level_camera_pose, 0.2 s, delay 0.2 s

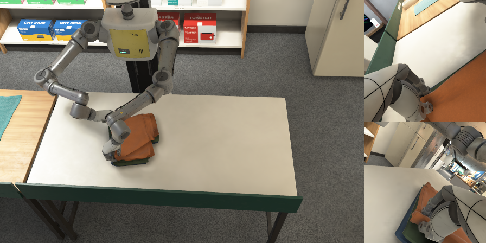R -463 1637 1253, 21 98 4, 95 -21 21, 6, tips 17 43 132, 23 64 136, 6 65 135, -11 65 131. L -421 1639 1042, 21 98 4, 96 -21 21, 6, tips 16 -37 133, 27 -58 136, 6 -61 136, -11 -61 132. Base. Camera 1693, -3 79 61, 100 4 0
R384909563521598504595479521006t500500500i500500500m500500500r500500500 L395910511521598504596479521006t500500500i500500500m500500500r500500500 B500500500

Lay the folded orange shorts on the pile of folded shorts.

R384910563521598504595479521052t496475501i502522498m500518500r500517500 L394910510521598504596479521051t497522501i498476499m500478499r500480499
